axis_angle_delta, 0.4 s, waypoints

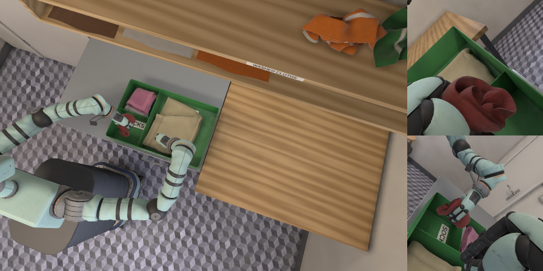R 438 -445 1043, 5 17 -98, 30 94 17, 0, tips 10 36 103, 18 41 105, 3 42 106. L 464 -205 904, -9 6 -99, -1 100 7, 18, tips 13 -22 105, 18 -52 105, 3 -55 105. Base. Camera 322 -680 2073, 19 7 -98, 34 -94 0

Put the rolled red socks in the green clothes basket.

right thumb: -0.1 0.2 -0.1; index: 0.0 -0.2 0.0; middle: 0.0 -0.1 0.0
left position: 0.0 -0.4 -2.8; rotation: -0.36 -0.91 0.21 0.2; gripper: 1.6; thumb: 0.0 -0.2 0.0; index: 0.0 0.1 0.0; middle: 0.0 0.1 -0.1
base: 0.0 0.0 0.0
